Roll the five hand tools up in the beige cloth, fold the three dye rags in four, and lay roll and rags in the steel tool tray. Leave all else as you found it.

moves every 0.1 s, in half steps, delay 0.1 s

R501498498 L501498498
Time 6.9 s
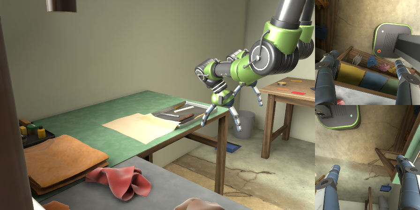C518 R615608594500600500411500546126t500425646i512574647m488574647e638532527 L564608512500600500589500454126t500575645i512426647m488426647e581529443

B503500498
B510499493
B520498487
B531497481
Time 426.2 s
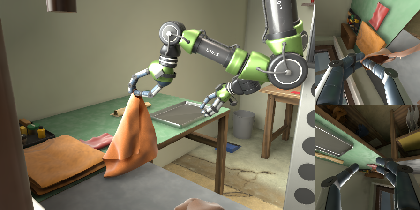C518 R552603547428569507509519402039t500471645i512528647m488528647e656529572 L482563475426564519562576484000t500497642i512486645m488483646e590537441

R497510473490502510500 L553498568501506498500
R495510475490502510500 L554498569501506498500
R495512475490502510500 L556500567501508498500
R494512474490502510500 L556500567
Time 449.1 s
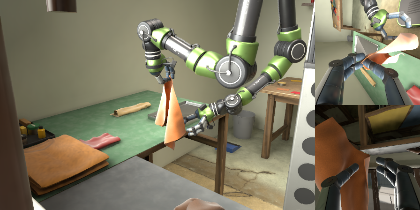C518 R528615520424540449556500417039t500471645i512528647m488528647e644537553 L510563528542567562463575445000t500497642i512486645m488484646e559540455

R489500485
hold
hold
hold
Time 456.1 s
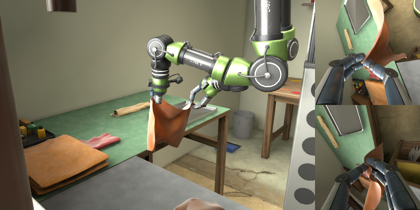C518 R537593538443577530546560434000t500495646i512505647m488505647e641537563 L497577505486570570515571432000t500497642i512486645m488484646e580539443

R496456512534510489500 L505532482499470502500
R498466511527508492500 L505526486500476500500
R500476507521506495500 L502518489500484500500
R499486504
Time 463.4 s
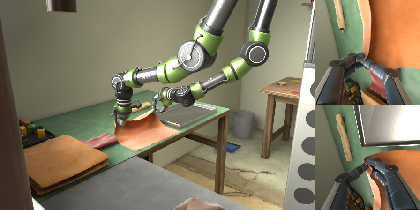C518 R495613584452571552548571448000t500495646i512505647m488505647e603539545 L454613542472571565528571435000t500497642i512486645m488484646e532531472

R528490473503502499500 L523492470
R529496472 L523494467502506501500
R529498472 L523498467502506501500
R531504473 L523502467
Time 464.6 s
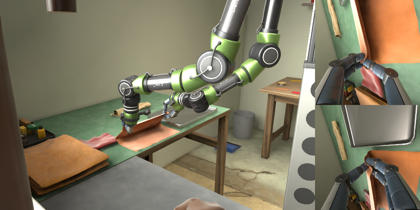C518 R509616571453570553547571448000t500495646i512505647m488505647e614540544 L465616527478571567522571433000t500497642i512486645m488484646e545537461

R529518476 L524518473500504500500
R528518478 L523518474500506500500
R528520478 L523520474
R528522478 L523520474499504502500
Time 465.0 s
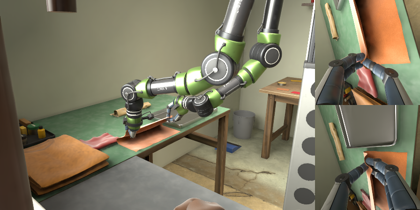C518 R513619567453570553547571448000t500495646i512505647m488505647e615540544 L469619523480571568520571432000t500497642i512486645m488484646e548538459

R528524478 L523522474499504502500
R526524479500502500500 L521522476500504500500
R526524479 L521524476502504501500
R525524481 L519524479502504501500
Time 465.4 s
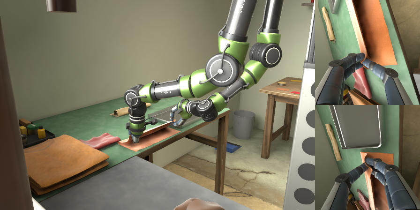C518 R517623563453570554546571447000t500495646i512505647m488505647e614540544 L473623519482571568518570431000t500497642i512486645m488484646e551539457

R524524483 L519522479
R519520486 L516518484500502500500
R514516490 L512512486
R511508495 L506506492
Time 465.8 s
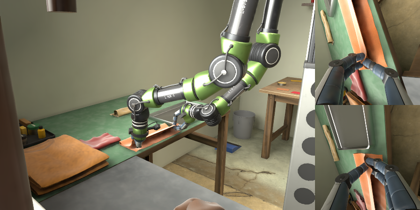C518 R520627560453570554546571447000t500495646i512505647m488505647e613540543 L476627516483570569517571432000t500497642i512486645m488484646e553539455

hold
hold
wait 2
R503498499 L503498499
hold
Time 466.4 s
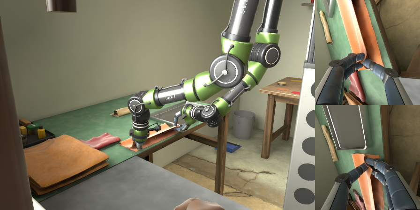C518 R521627559453570554546571447000t500495646i512505647m488505647e612540542 L477628515483571569517571432000t500497642i512486645m488484646e554540455

hold
R502500501
R503498499 L503498499
hold
hold
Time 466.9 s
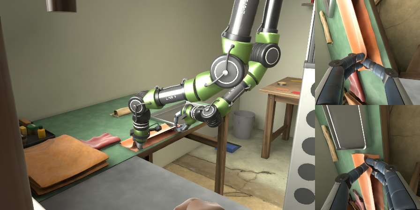C518 R521627559453570554546571447000t500495646i512505647m488505647e612540542 L477628515483571569517571432000t500497642i512486645m488484646e554540455

L500498500
hold
R501500503t500513493i500489495m500489495 L498498499t500495497i500508498m500510497
Rt500500497i500501497m500501497 L496498499t500507501i500501500m500503499
R499500504t500487499i500511499m500511499 Lt500522503i500493501m500496500
R501500503t500486500i500517500m500512499 Lt500525504i500490501m500493501
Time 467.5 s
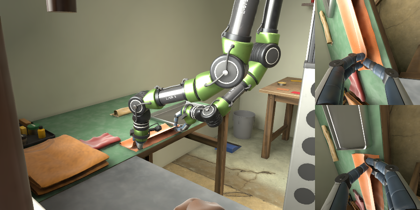C518 R521627559453570554546571447000t500495645i512505647m488505647e613540542 L477628515483571569517571432000t500499642i512487645m488484646e554540455

Rt500481501i500518501m500517501 L500498500t500521502i500490501m500492501
Rt500489501i500511501m500511501 Lt500510501i500495501
Ri500504500 Lm500498500
Rt500499500m500502500
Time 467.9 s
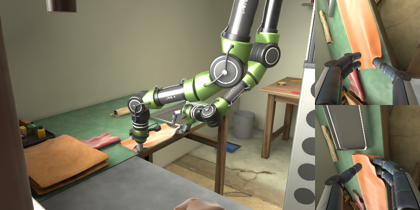C518 R521628559454570554546571447028t500477645i512523647m488521646e612540542 L476628515483571569517571432029t500524645i512477647m488477646e554540455

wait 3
L502500501
R500498500
hold
L502500501
R500500500
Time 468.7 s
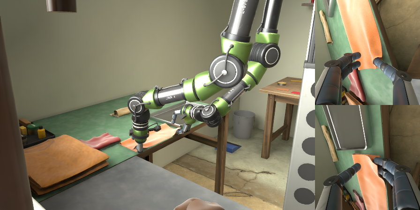C518 R521627559454570554546571447030t500476645i512523647m488523647e612540542 L476628515483571569517571432030t500524645i512476647m488477646e554540455

hold
hold
hold
hold
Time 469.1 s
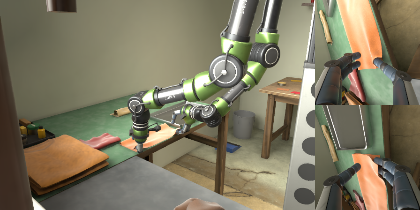C518 R521628559454570554546571447030t500476645i512523647m488523647e612540542 L476628515483571569517571431030t500524645i512476647m488477646e553539455

hold
hold
L503500502
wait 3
R504498498 L503498495
R509498494 L504498491
R515496489 L507496483
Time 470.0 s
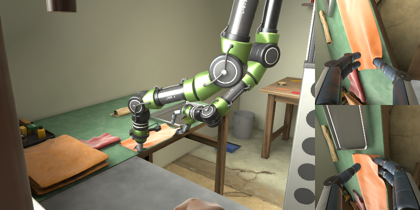C518 R521628559454570554546571447030t500476645i512523647m488523647e612540542 L476628516483571569517571431030t500524645i512476647m488477646e554540455

R520494482 L510494475
R524494475 L513494467
R527492475 L513492463
R526486477 L512486465
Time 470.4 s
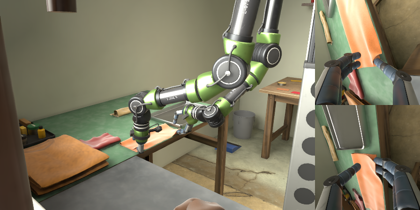C518 R523627557453570554546571447030t500476645i512523647m488523647e614540543 L478627512483571569517571431030t500524645i512476647m488477646e556540453

R521478480 L512480469
R514472483 L511474474
R511468488 L511470476
R508468488 L513468477
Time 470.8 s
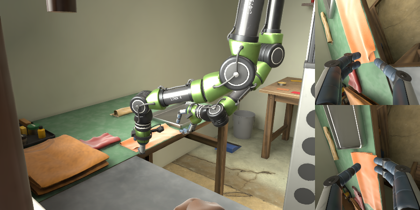C518 R527624553453570554546571447030t500476645i512523647m488523647e618541544 L479625507483571569517571432030t500524645i512476647m488477646e560540451

R507470490 L511470481
R506476492 L509476484
R505482493 L505484489500502500500
L503490495
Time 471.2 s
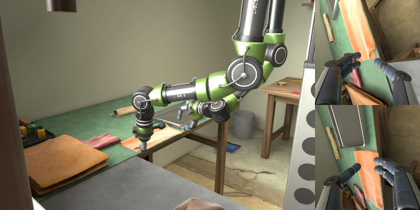C518 R528619552454570554546571447030t500476645i512523647m488523647e622541546 L481620503483571569517571431030t500524645i512476647m488477646e565541449

hold
hold
hold
R502498501
R502496501e505506503 L503498499e504506498
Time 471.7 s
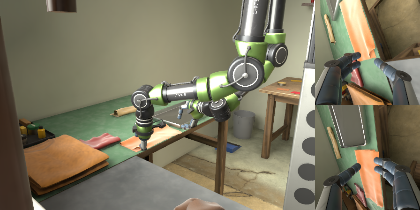C518 R528618551454570554546571447030t500476645i512523647m488523647e622541547 L481619503483571569517571431030t500524645i512476647m488477646e565541449

Re508514506 Le506514499
Re514522507 L503496499e508524498
Re518530510 Le509532497
Re519536511 Le509538497
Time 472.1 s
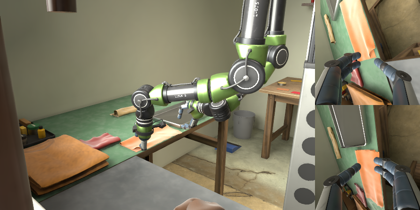C518 R528618551454570554546571447030t500476645i512523647m488523647e623542547 L481619502483571569517571431030t500524645i512476647m488477646e566542449

Re523542513 Le509544497
R503498499e523546513 L500498500e509548497
Re523550513 Le509552497
Re523552513 Le508554498
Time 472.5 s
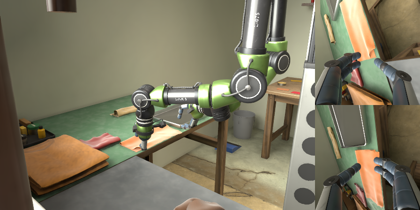C518 R528618551454570554546571447030t500476645i512523647m488523647e627549549 L481619502483571569517571431030t500524645i512476647m488477646e567549448

Re521552512 Le507556497
Re519552511 Le507554497
Re516548509 Le506550499
Re514544507 L503500499e504546498
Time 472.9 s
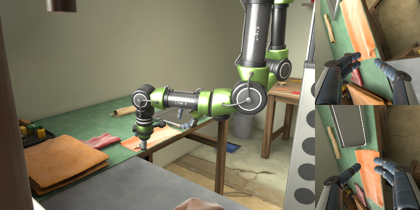C518 R528618551454570554546571447030t500476645i512523647m488523647e631557552 L481619502483571569517571431030t500524645i512476647m488477646e569558448

R501500498e510538507 Le503540499
Re508532506 Le501534498
Re505526503 Le500526500
hold
